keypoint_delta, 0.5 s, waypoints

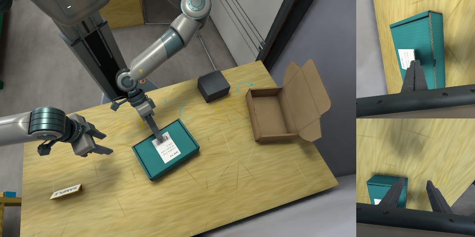R -308 678 208, 15 98 9, -51 0 86, 60. L -115 731 254, 35 76 -54, -41 64 65, 0. Base. Camera 836, -5 91 41, 100 5 0

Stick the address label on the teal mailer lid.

R500500501500499498500501498 L489497517486521523513480480 B500500500
